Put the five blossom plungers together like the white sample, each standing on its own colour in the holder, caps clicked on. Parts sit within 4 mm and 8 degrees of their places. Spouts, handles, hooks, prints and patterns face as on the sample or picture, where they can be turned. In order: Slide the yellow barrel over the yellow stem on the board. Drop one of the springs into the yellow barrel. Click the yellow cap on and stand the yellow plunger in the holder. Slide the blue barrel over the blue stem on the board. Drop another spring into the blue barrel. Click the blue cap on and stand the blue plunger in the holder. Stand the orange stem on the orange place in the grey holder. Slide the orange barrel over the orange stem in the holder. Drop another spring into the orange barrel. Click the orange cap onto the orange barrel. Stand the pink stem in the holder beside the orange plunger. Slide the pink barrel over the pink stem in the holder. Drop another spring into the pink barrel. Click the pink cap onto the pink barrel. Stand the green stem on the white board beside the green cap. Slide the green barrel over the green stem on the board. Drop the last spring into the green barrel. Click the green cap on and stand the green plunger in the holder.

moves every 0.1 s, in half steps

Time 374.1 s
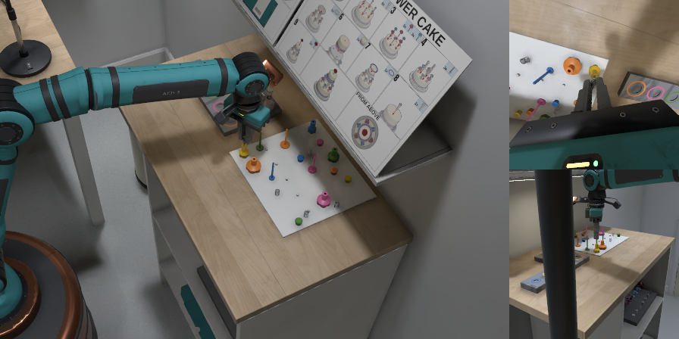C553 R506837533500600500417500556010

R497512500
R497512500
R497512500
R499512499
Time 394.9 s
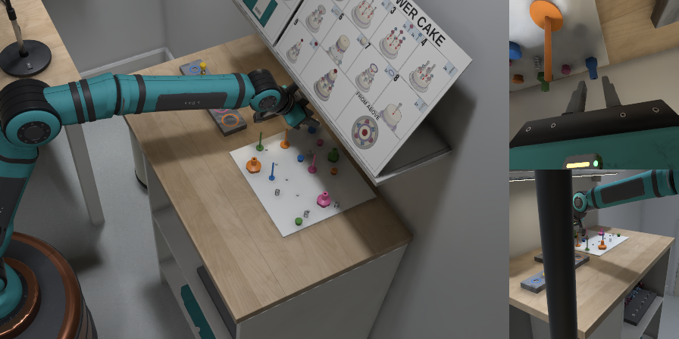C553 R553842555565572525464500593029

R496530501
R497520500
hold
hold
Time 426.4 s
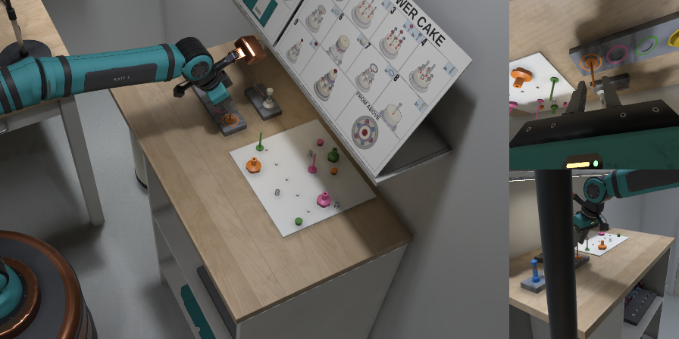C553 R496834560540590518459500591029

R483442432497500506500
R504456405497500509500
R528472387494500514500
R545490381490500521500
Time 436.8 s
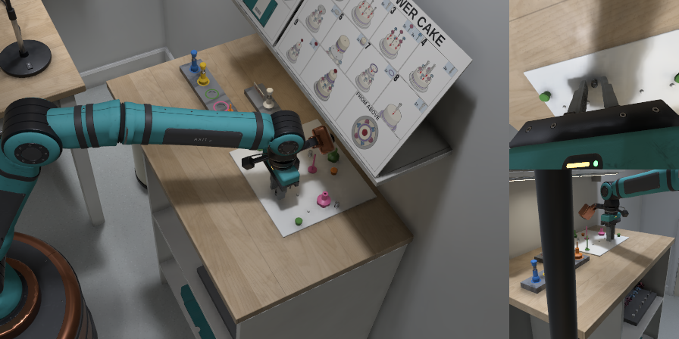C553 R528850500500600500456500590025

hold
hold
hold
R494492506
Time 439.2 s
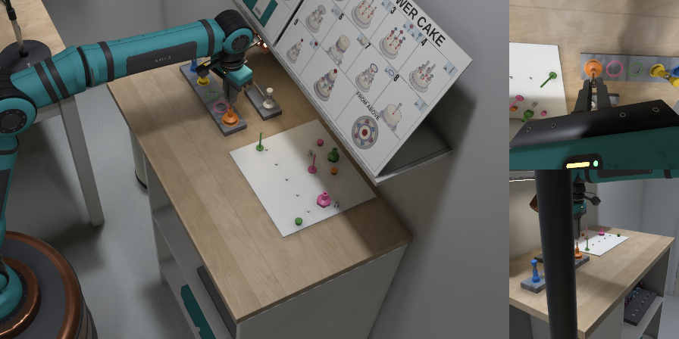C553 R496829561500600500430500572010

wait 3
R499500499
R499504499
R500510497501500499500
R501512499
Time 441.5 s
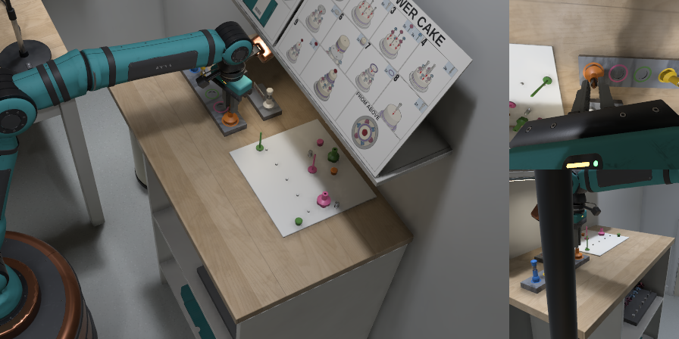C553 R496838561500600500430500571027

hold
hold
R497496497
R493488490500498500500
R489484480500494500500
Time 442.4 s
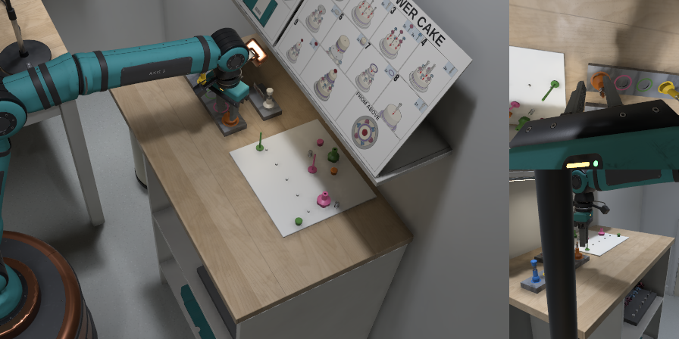C553 R494837553501600501424500565032

R500510443500480497500
R505512443501480499500
R514512446503480497500
R522512449503480497500
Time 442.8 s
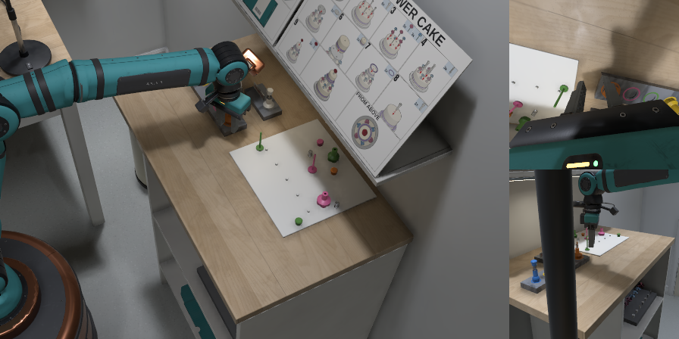C553 R495839544502600502417500556032

R528512452503482497500
R532512453504482499500
R537510457506482497500
R539510460506482497500
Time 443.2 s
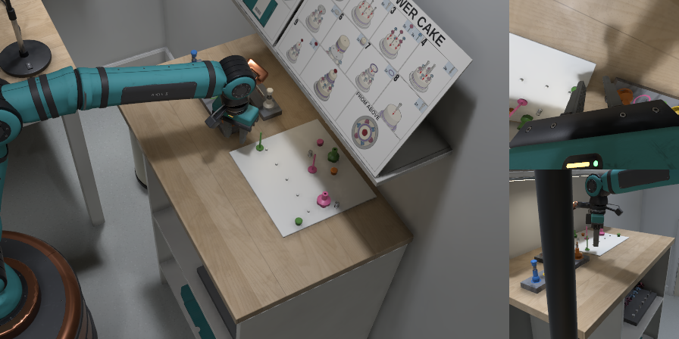C553 R501841537503600505412500547032

R542510463503480497500
R544510464503480497500
R545510466503482497500
R545508466504482499500
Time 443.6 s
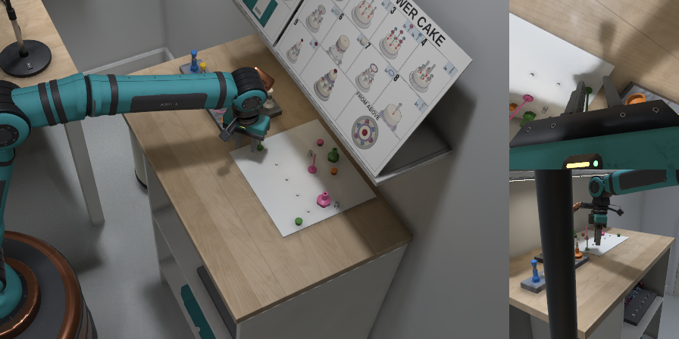C553 R508844531503600507407500537032

R548506469504482499500
R549508470501482499500
R549508470501482499500
R548506471501480499500
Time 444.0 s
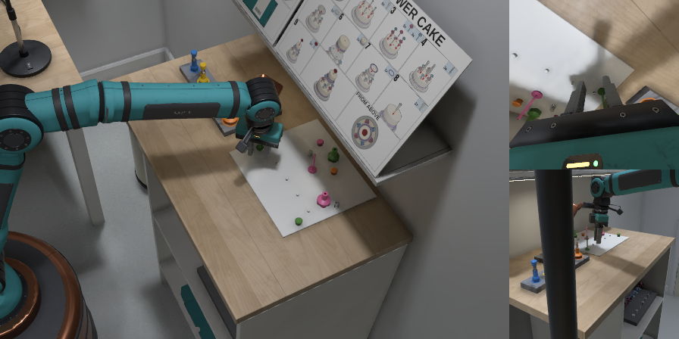C553 R516845526503600509404500527032

R549506473501480499500
R549506476501480499500
R549504479501480499500
R551504477501480499500
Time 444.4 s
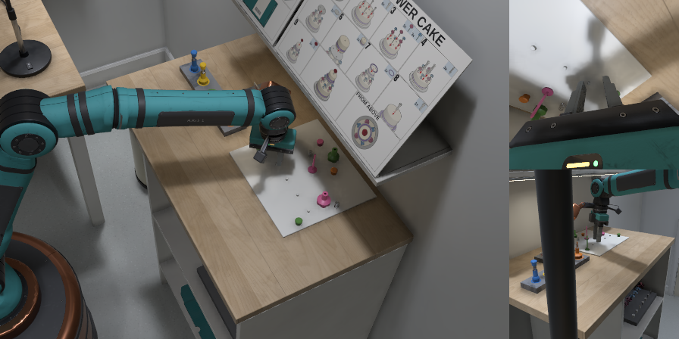C553 R525846522502599511401500516032

R551502477501480499500
R552504479500480500500
R554502483500480500500
R554502483500480500500
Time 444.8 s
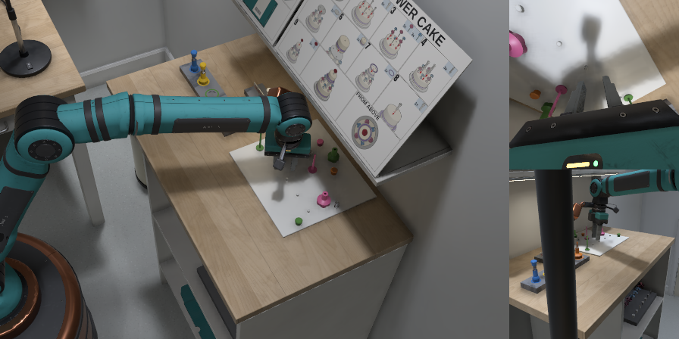C553 R534847518501599511400500505032

R555500484501480499500
R555500487503480500500
R555500490503480500500
R555500493500480500500
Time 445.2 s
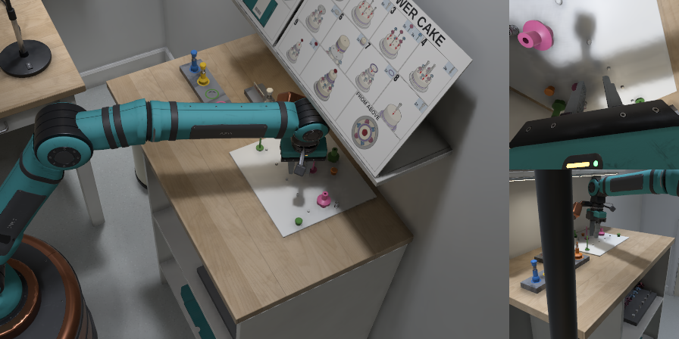C553 R543848516499599513400500493032

R555496495500480500500
R557496497500480500500
R557494500501480499500
R557494503501480499500
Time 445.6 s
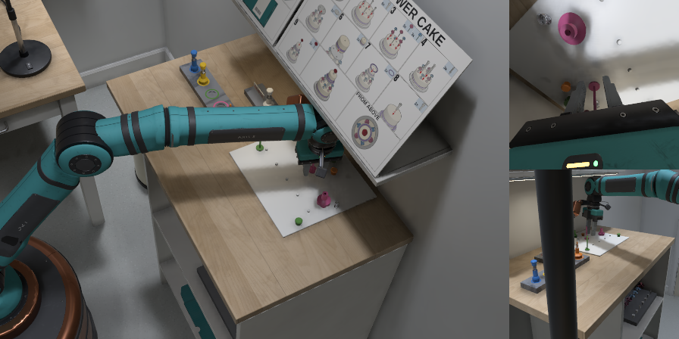C553 R552848516498599513402500482032

R555492504501480499500
R555492507500480500500
R554492511501480501500
R548494517501482501500
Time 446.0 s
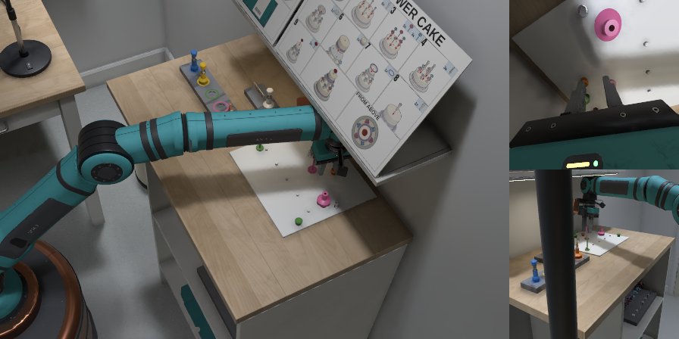C553 R562847517496599513404500471032

R534494520500486500500
R520494520500490500500
hold
hold
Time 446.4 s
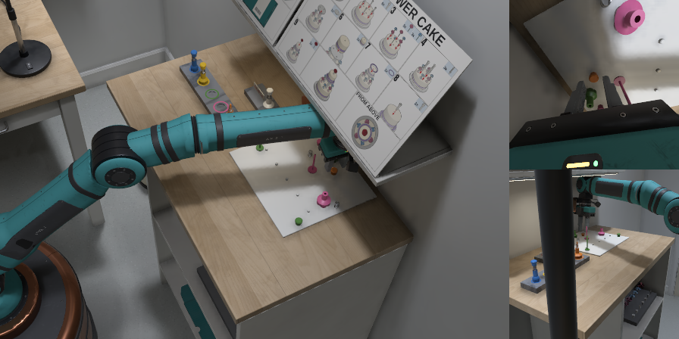C553 R566846519495599513406500465032

hold
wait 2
R497500500
R497510500
R497518500
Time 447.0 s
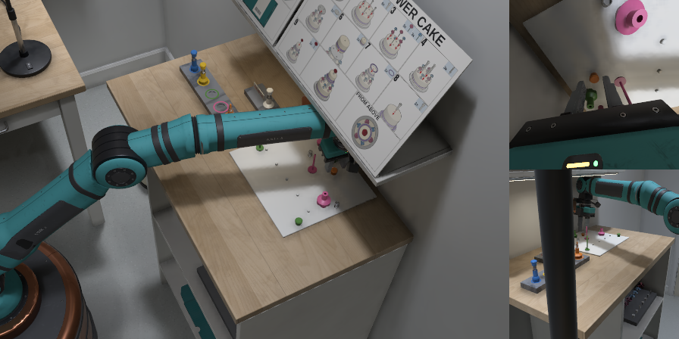C553 R566847519495599513406500465032

R497522500
R497520500
hold
hold
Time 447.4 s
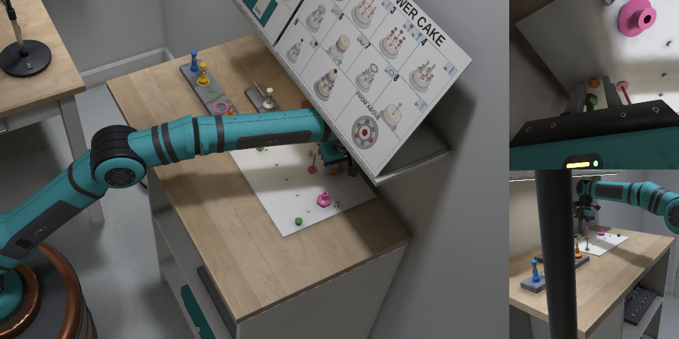C553 R566851519495599513406500465032

hold
hold
R497496500501500499468
hold
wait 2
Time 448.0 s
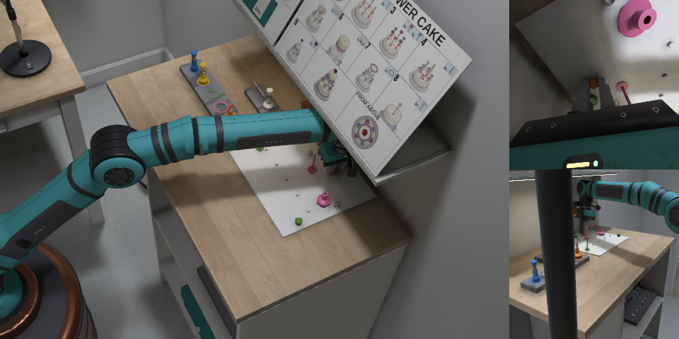C553 R566851519496599514406501465017

R496496499
R489488494500504500500
R472482483500510500500
R442484468500520500500
R411488457499530499500
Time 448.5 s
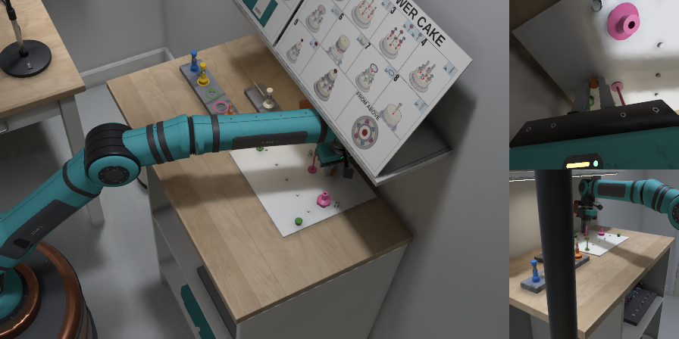C553 R562849517496599514405500470017

R385492462499538499500
R370492481500544500500
R364488506500546500500
R364484529500546500500
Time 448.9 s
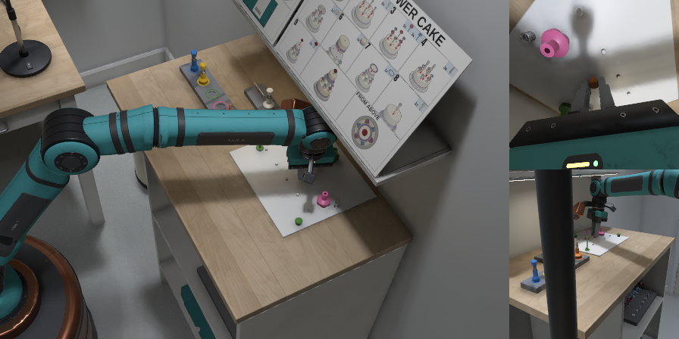C553 R543849513500599514400501492017

R370480549500546500500
R374474561500546500500
R383470573501546501500
R389464581501546501500
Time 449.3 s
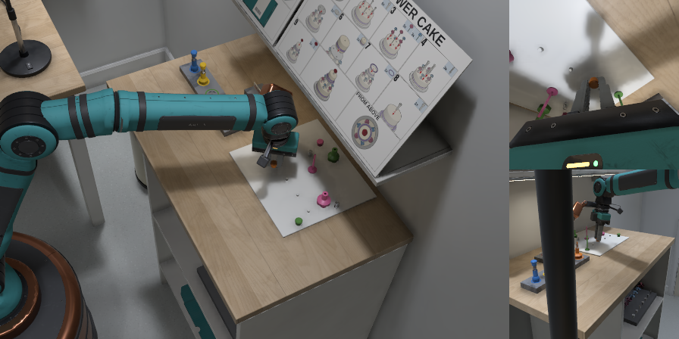C553 R523845522503599513402501519017

R397458587501546501500
R407454594500548500500
R414448601500546500500
R424446608500546500500
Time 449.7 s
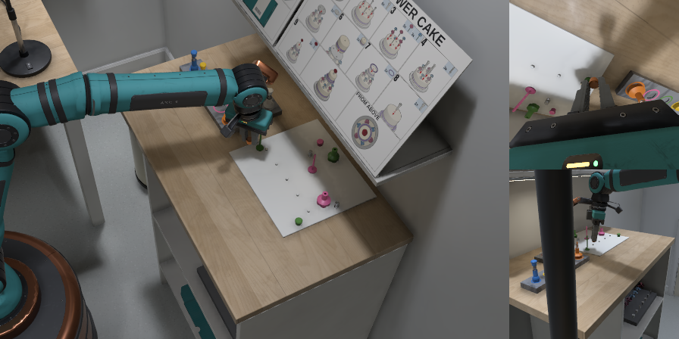C553 R508839536507599512410501544017

R434444612503544500500
R447446611503542500500
R458454599501538499500
R468466581500530500500
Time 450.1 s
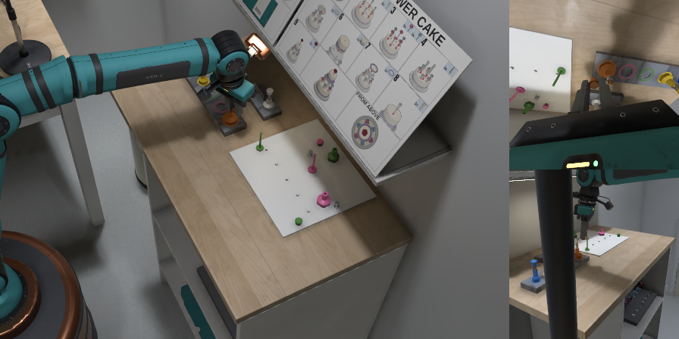C553 R499830554509599511423500564017

R479486552500522500500
R489500526
hold
R497502500
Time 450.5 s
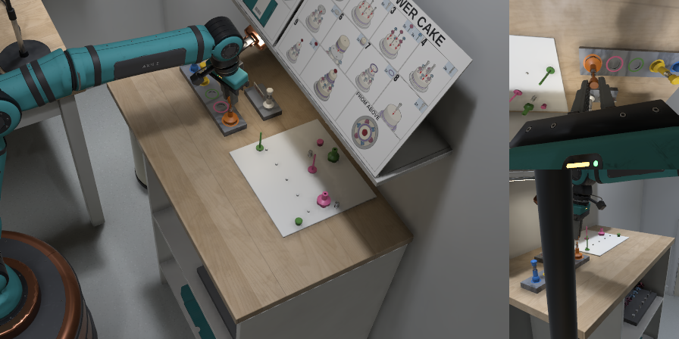C553 R496829561510599510430500571017

hold
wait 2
R499506499500502500500
R500512497
R500520497
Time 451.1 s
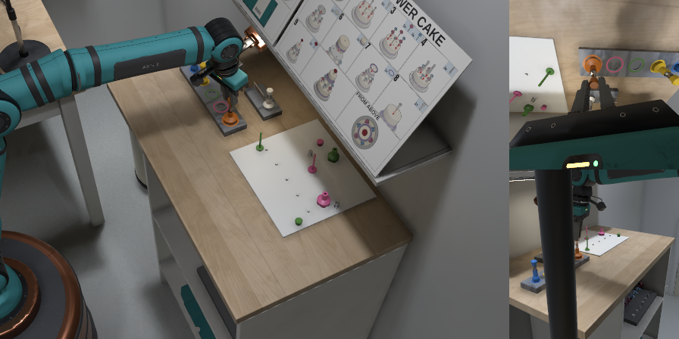C553 R496830561510599510430500572017

R499522499
R499522499
R497522500
R499522499
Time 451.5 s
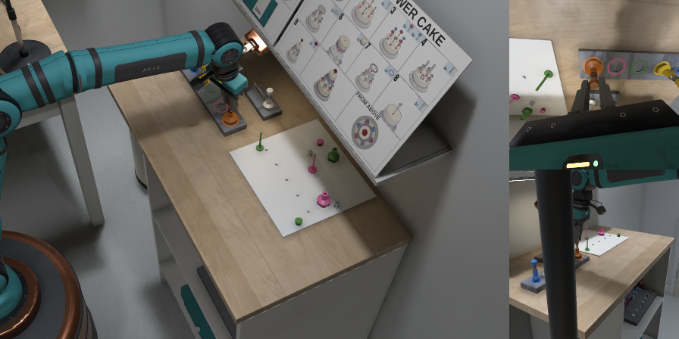C553 R496833561511599510430500572017

R500526500501500501500
R500526500
hold
R500518500
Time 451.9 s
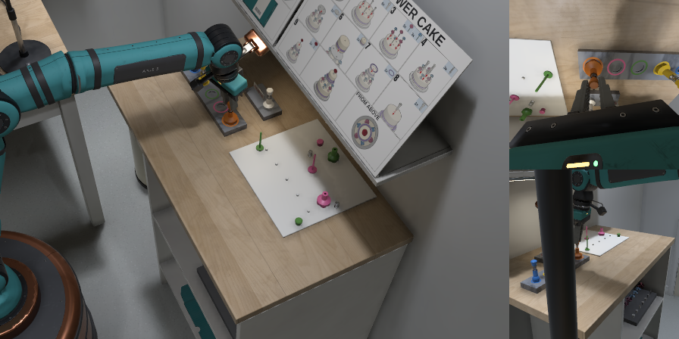C553 R496834560511599511430500572017

R500510500
R500508500
hold
hold
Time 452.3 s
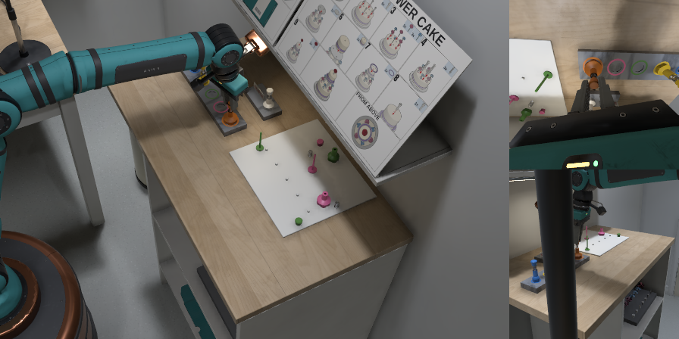C553 R496834560510599510430499572017

R497502500
R497500500500500500511
hold
R499498499
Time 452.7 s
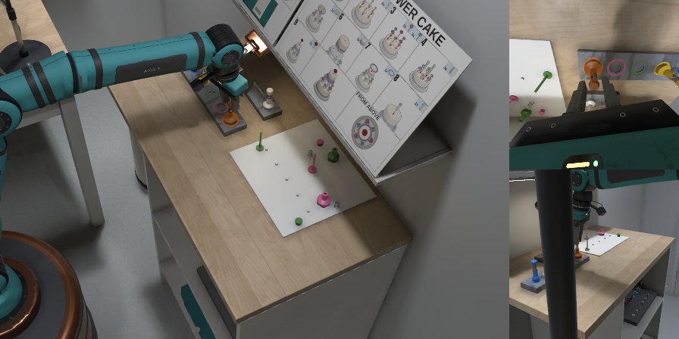C553 R496834561510599510430499572028

hold
R499490499500500500492
R499478499
R500462494500502500500
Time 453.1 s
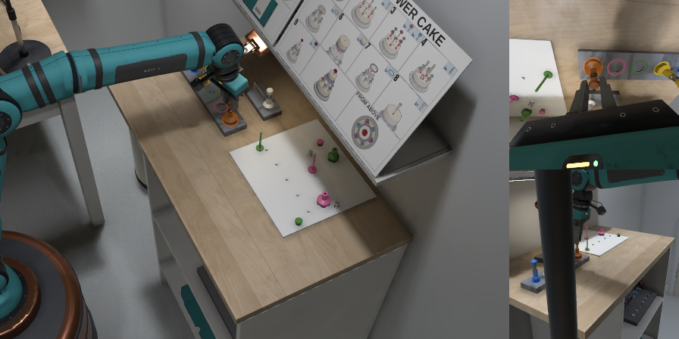C553 R496833561510599510430499572020

R515458473501508496500
R535466447504516493500
R558480425507526490500
R574490411510534487500
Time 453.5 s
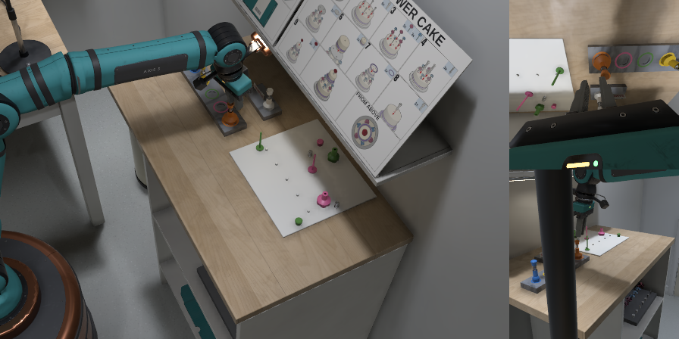C553 R501828554513598511436500577020

R586498402510538487500
R593502401510538484500
R601508406508538483500
R607512415508536480500
